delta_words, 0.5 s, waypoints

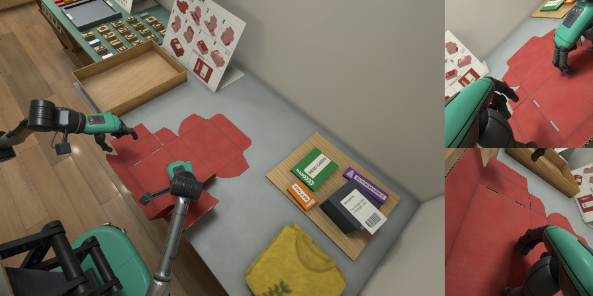R -117 717 298, 0 100 1, -37 -1 93, 60, tips 15 8 124, 24 84 125, 6 84 125, -10 41 65, -21 39 59. L -294 623 394, 12 99 3, -87 12 -47, 47, tips 15 -4 123, 15 -90 124, 6 -44 74, -10 -40 66, -21 -39 60. Base. Camera 734, 4 85 52, 100 -4 0

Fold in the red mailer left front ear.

R down 15 near 2 tipaway 0 close 2t500502500i500500501m500500500r500500499l500500500 L left 32 down 47 near 12 tipnear 3 ccw 13 tipleft 7 open 1t500500500m500500500r500500500l500499500 B500500500
